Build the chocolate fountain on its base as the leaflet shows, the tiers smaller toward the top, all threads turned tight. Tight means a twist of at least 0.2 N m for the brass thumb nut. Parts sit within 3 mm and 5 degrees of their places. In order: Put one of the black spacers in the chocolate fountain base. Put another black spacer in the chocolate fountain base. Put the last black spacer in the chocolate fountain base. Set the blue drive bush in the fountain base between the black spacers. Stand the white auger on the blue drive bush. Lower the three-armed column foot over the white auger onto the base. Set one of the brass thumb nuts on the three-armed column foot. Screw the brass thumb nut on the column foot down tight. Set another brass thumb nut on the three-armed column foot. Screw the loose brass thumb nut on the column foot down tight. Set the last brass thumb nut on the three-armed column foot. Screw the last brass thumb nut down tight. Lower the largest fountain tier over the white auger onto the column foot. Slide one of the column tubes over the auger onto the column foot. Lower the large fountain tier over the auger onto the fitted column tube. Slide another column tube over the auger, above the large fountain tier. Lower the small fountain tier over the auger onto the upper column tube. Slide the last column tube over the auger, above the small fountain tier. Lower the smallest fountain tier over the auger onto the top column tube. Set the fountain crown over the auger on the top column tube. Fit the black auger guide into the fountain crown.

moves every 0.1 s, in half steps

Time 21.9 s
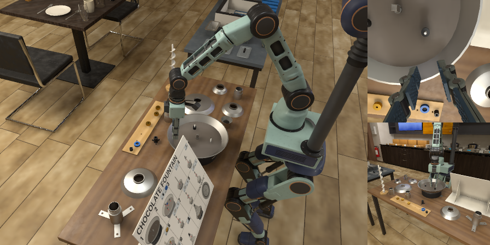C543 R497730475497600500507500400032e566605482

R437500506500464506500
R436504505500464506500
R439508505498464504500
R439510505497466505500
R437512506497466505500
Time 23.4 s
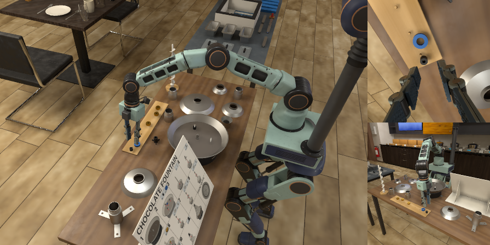C543 R448746480494599487588499453032e535649495

R489524499
R496510498
R498504501
hold
hold
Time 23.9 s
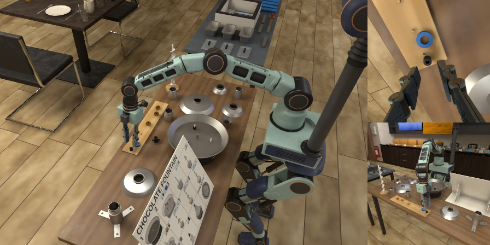C543 R447749480493599487589500454032e534651494

R498516501498498501500
R497532500
R499538498
R497534497
R499530498
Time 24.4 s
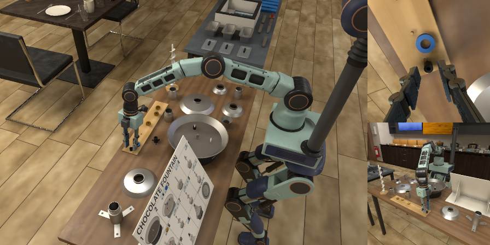C543 R446758480493599486589500455032e533656494

R500524500
R500512500
R500504500
hold
hold
R500500500500500500480
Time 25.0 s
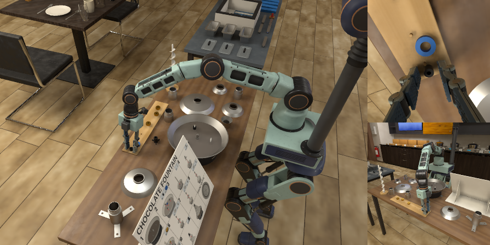C543 R446760479493599487589500455032e532658494

hold
hold
hold
R500496500
R500478500
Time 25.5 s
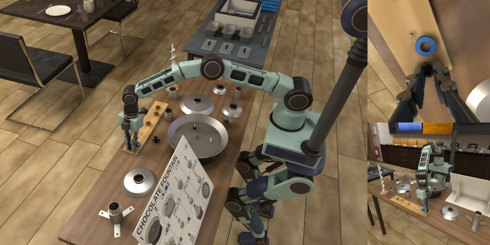C543 R446760479493599487589500455016e532658494

R503458500
R521436500
R543422501
R565422502
R581434502
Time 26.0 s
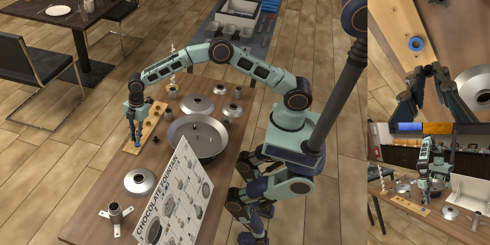C543 R452744480492599487589501454016e540638497

R592446500
R599452502
R602462502
R603468501
R603472501
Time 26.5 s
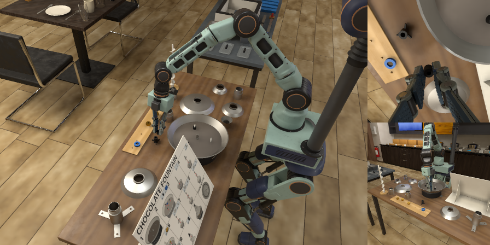C543 R481730480492599487589501454016e560613500

R606476501
R606480501
R606484501
R606490501
R608496503
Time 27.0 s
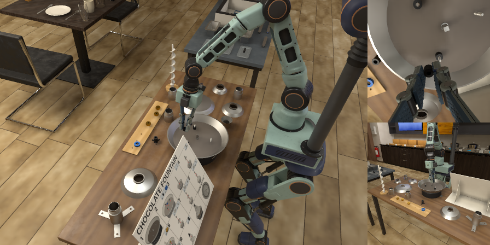C543 R511725480492599487589501454016e582598497

R606502501
R602510502
R588520501
R567528501
R540530500
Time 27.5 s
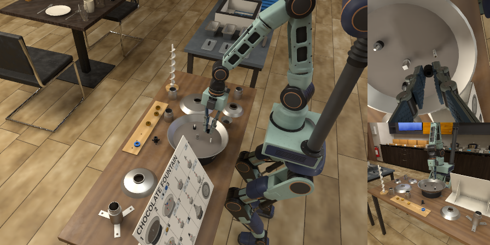C543 R536729480492599486589501455016e597592492

R518526500
R507516499
R503506500
hold
hold
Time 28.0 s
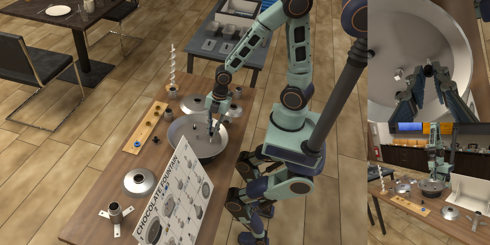C543 R539733480493599486589500455016e595592494

R497508497
R499516496
R499518498
R500518500
R500522500
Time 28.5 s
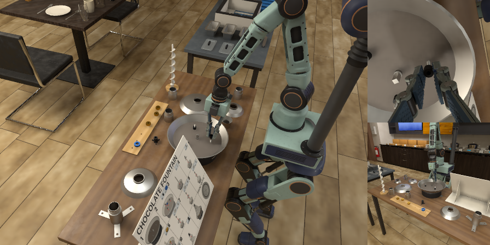C543 R539736480493599486589500455016e591594495

R500530500
R500530500
R500526500
R500514500
hold
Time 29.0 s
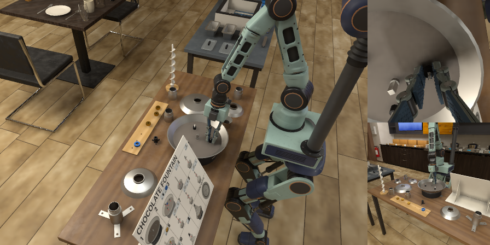C543 R539743479493599486589500455016e584597498

hold
R498492501496500501500
R496484501491500505500
R491482502487500509500
R487482503481500511500
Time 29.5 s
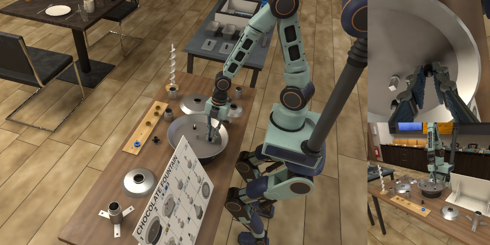C543 R539741479491598482589500455015e588596502

R484480506479500513500
R480480507480500514500
R477480507482500516500
R477486507489502512507
R498502501502500499500
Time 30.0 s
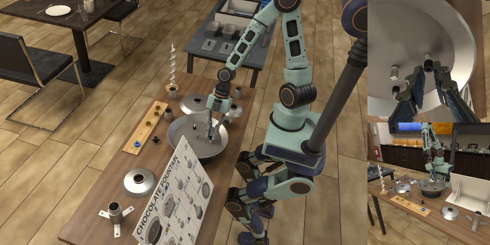C543 R538737479483592464590499456017e596599517

R500506500
hold
hold
hold
R498506501
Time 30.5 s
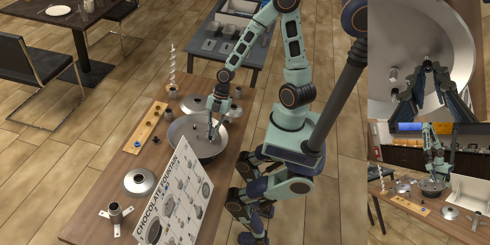C543 R538738479485593466590498456015e594598515

R498512501
R498514501
R498514501
R500514503
R500514503
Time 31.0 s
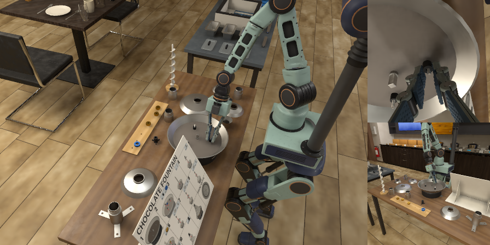C543 R538741479485593466590498456015e591600517

hold
R498502501500500500507
hold
hold
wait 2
R498500501500500500529
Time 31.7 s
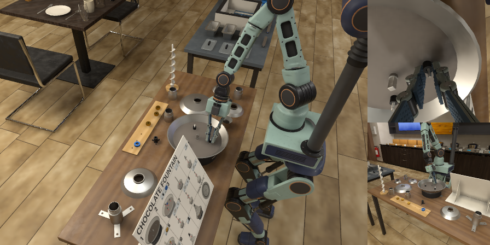C543 R538742479485593466590498456015e590601518

hold
hold
R502500499
hold
hold
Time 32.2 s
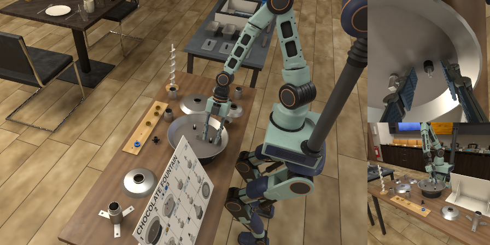C543 R538742479485593466590498456044e590601518

R500490500
R499472498
R484454490503502500500
R460442481504502499500
R437448472506502498500
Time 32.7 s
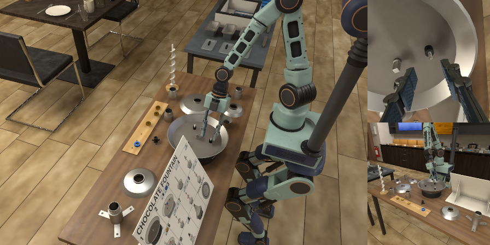C543 R534733477485593468589499455044e595596510

R417462471507504496500
R403476473510504494500
R400488478512504495500
R396498483512506495500
R396506492512506495500
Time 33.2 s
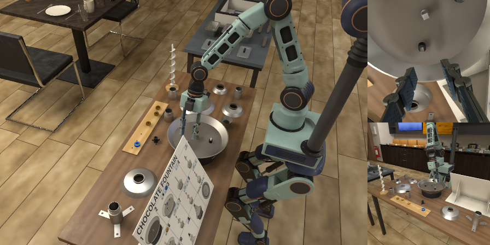C543 R511727471488596476588499452044e579600501

R397512499512506495500
R395516506512506498500
R397520512512506498500
R401524519512504495500
R401530526512504495500
